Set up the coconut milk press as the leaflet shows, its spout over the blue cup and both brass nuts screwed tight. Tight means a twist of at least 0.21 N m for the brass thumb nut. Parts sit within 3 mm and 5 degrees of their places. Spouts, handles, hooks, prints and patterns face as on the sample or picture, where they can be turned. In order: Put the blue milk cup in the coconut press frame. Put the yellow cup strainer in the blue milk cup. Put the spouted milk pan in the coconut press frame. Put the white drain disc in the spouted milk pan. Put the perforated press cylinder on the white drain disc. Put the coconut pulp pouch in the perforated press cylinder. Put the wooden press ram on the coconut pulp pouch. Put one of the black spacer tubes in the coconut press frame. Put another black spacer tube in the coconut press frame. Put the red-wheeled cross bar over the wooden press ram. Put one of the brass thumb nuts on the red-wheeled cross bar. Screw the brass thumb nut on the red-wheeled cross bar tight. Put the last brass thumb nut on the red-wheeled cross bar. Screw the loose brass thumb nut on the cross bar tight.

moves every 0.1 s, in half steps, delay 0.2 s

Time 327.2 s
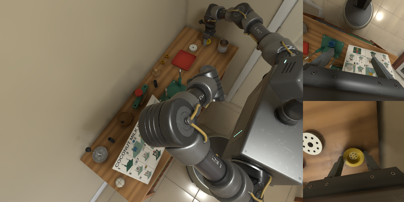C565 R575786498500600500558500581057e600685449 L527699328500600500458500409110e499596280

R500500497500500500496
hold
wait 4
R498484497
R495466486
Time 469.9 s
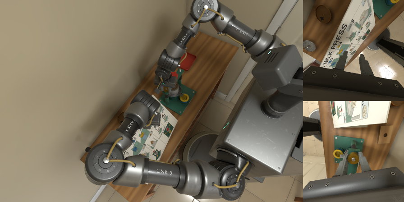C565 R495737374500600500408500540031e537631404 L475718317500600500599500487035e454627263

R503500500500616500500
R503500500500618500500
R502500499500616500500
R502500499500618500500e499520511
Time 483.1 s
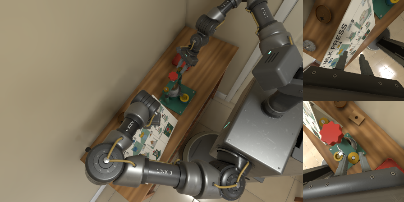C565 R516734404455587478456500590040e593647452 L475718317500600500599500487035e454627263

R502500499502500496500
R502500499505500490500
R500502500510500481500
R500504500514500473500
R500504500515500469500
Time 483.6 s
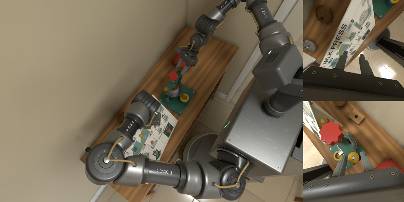C565 R517734404459589480456500590040e588644451 L475718317500600500599500487035e454627263

R502502499517500467500e419454454
R503500500517500467500
R504500502517500467500
R504502502514500470500
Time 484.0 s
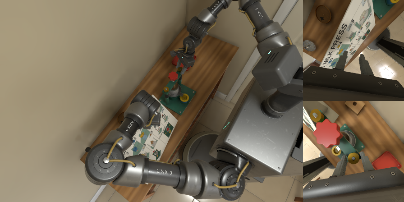C565 R517735404478597490456500590040e573636442 L475718317500600500599500487035e454627263

R501502502512500477500
R501502502507500484500
R501502502505500490500
R503500500503498495500
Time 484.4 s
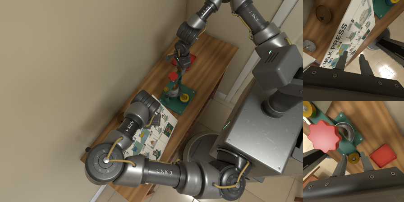C565 R517735405497600498456500590040e562633434 L475718317500600500599500487035e454627263

R503500500502490499500
R500500500500468500500
R500500500500444500500e501508504
R500500500500422500500
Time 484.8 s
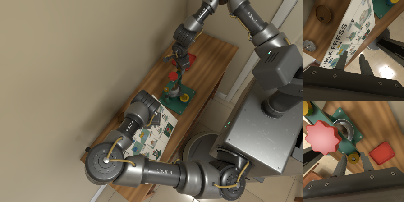C565 R517736405500600500452500588040e561632433 L475718317500600500599500487035e454627263

R500500500500408500500
R500500500500400500500
R499498498500400500500
R500500500500400500500e503506503
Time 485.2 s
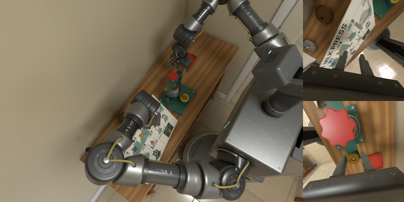C565 R517736405500600500414500551040e561632433 L475718317500600500599500487035e454627263

R500500500500402500500
R501500502500410500500
R500498500500426500485
R502500499500452500500
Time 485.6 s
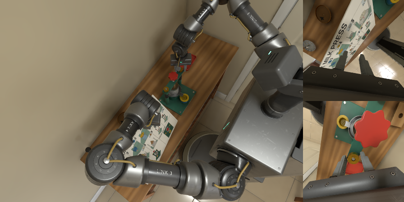C565 R517736405500600500400500493040e561633433 L475718316500600500599500487035e454628263

R502500499500476500500
R500500500500492500500
R500500500
R500500500500500500494
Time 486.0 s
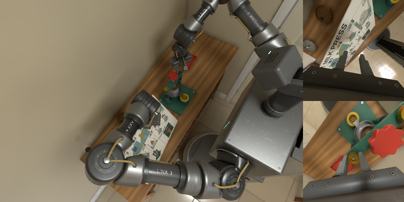C565 R517736405500600500409500458030e561632433 L475718317500600500599500487035e454628263

hold
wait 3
R500500500500532500500
R500500500500566500500
R500500500500596500500
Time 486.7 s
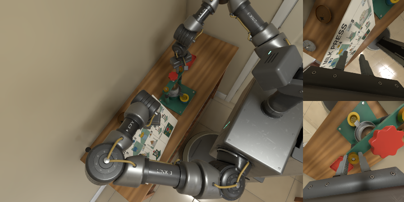C565 R517736405500600500409500458029e561632433 L475718317500600500599500487035e454628263

R500500500500610500500
R500500500500618500500e501512507
R500500500500622500500
R500500500500622500500
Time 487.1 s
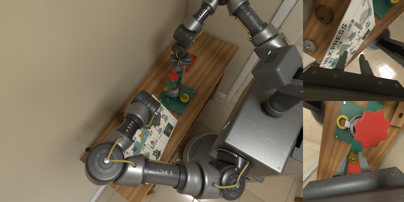C565 R517736405500600500401500512029e561635434 L475718317500600500599500487035e454628263

R500500500500622500500
R500500500500620500500e502512506
R500500500500620500500
R502500499500620500500
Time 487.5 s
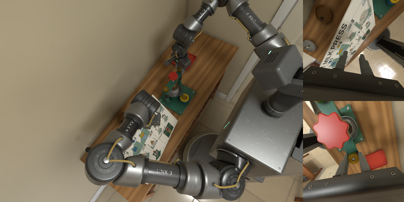C565 R517736405500600500450500586029e562638436 L475718317500600500599500487035e454627263

R502500499500620500500e504512507
R502500499500620500500
R502500499500620500500
R502500499500620500500
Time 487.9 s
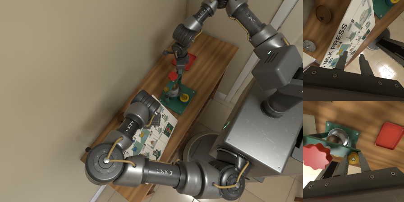C565 R517736405500600500528500596029e562641437 L475718317500600500599500487035e454628263

R502500499500620500500e501510504
R502500499500620500500
R502500499500622500500e499498498
R502500499500620500500e499490496
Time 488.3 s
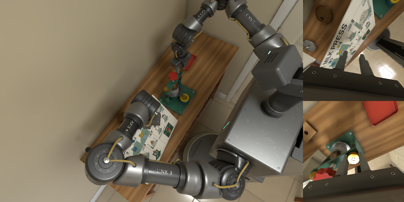C565 R517736405500600500589500545029e562643438 L475718317500600500599500487035e454627263

R502500499500620500500
R500500500500620500500
R500500500500620500500e500510503
R500500500500620500500e496494495
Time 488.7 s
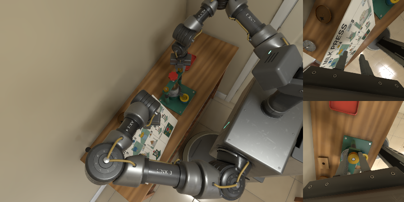C565 R517736405500600500597500475029e562642438 L475718317500600500599500487035e454628263

R500500500500622500500e498488494
R500500500500622500500
R500500500500618500500
R500500500500608500500
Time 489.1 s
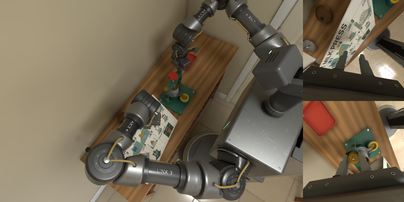C565 R517736405500600500548500412029e562642438 L475718317500600500599500487035e454627263

R500500500500590500500e498506501
R500500500500556500500
hold
hold
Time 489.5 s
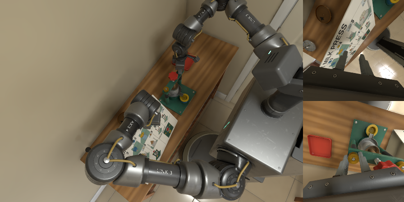C565 R517736405500600500472500404029e563644439 L475718317500600500599500487035e454627263

hold
R500500500500496500511
R500500500500490500500
R500500500500464500500
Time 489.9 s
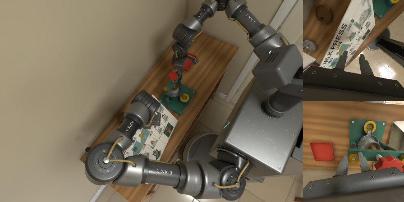C565 R517736405500600500468500405029e563644439 L475718317500600500599500487035e454627263

R500500500500434500500
R500500500500406500500
R502500499500392500500e495486491
R502500499500384500500
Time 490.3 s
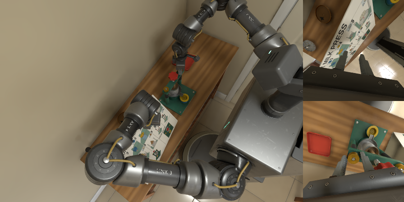C565 R517736405500600500507500400040e563644439 L475718317500600500599500487035e454627263

R500498500500380500500
R500498500500380500500e498482491
R500500500500380500500
R500500500501380502500
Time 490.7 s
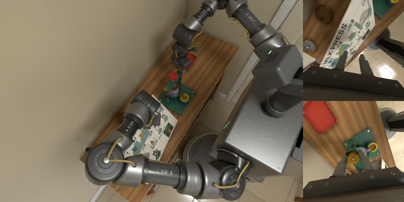C565 R517736405500600499576500435040e562641438 L475718317500600500599500487035e454627263

R500500500500380500500
R500500500500380500500e496484493
R500500500500380500500
R500498500500382500500
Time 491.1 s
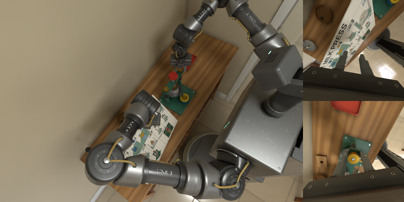C565 R517736405500600500599500512040e562638436 L475718317500600500599500487035e454627263

R502500499500382500500
R500500500500382500500e498484491
R500500500500382500500
R500498500500382500500
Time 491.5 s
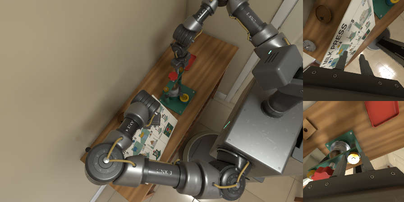C565 R517736405500600500560500580040e561636435 L475718317500600500599500487035e454627263

R500500500500380500500e498484491
R500500500498380501500
R500500500500382500500e503502503
R502500499500382500500
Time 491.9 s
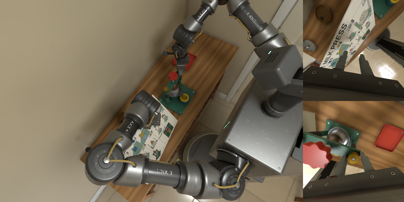C565 R517736405500600500493500600040e561633433 L475718317500600500599500487035e454627263

R500500500500382500500
R500498500500380500500
R500498500500380500500e500504503
R502500499500380500500
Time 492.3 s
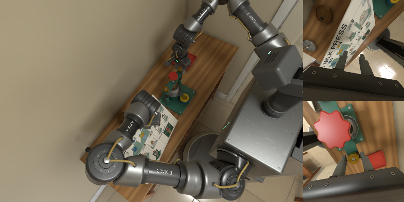C565 R517736405500600500423500564040e561633433 L475718317500600500599500487035e454628263

R500500500500384500500
R500500500500394500500
R500500500500412500485
R500500500500442500500
